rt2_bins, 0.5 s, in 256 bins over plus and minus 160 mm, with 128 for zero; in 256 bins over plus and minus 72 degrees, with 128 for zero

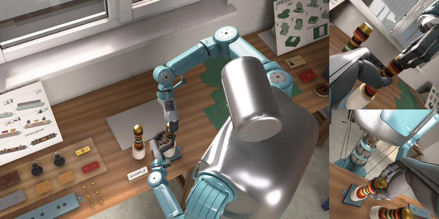R 352 -111 234, 1 -1 -100, -71 70 -1, 25, tips 15 26 124, 24 67 125, 6 66 125. L 351 -109 171, -13 -99 -4, -99 13 0, 12, tips 15 -29 124, 15 -66 125, 6 -45 63. Base. Camera -52 675 1558, 29 -51 -81, -84 -54 4

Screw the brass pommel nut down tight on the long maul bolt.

0 129 127 128 128 128 41 230 129 137 123 127 123 126 127 122 125 128 128 128 128 128 128 255 128 128 128 128 128 128 128 128 128 128 128 128
